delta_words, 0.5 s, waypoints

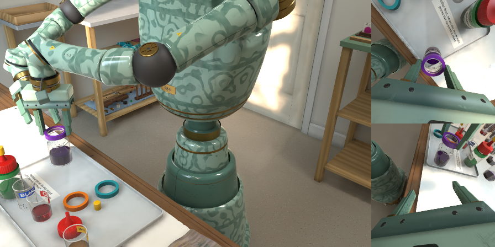R -420 530 951, 46 63 -63, -47 -43 -77, 93. L -336 486 817, 0 100 0, -100 0 -1, 56. Base. Camera 588, 0 50 87, 100 0 0

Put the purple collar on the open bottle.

R right 8 up 2 near 14 tipnear 1 cw 3 tipright 5 close 3 L down 11 close 5 B500500500
